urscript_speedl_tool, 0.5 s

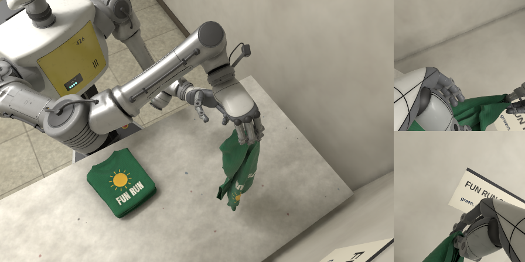R 152 611 311, 31 89 -34, 30 -43 -85, 0, tips 20 55 130, 28 64 137, 5 56 134, -11 53 132. L 80 730 431, 19 -24 -95, -98 -9 -17, 43, tips 14 -21 134, 25 -80 135, 6 -80 135, -11 -81 131. Base. Camera 1165, 3 89 46, 100 -3 0

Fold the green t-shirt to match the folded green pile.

speedl(in_tool([0.001, 0.000, 0.000, 0.00, 0.00, 0.00]), a=5) # right
rq_move(255) # right
set_thumb([0.000, 0.000, 0.000]) # right
set_index([0.000, 0.000, 0.000]) # right
set_middle([0.000, 0.000, 0.000]) # right
set_ring([0.000, 0.000, 0.000]) # right
speedl(in_tool([0.006, -0.005, 0.033, -0.14, 0.27, -0.41]), a=5) # left
rq_move(150) # left
set_thumb([0.000, 0.000, 0.000]) # left
set_index([0.000, 0.000, 0.000]) # left
set_middle([0.000, 0.000, 0.000]) # left
set_ring([0.000, 0.000, 0.000]) # left
set_base([0.000, 0.000, 0.000])
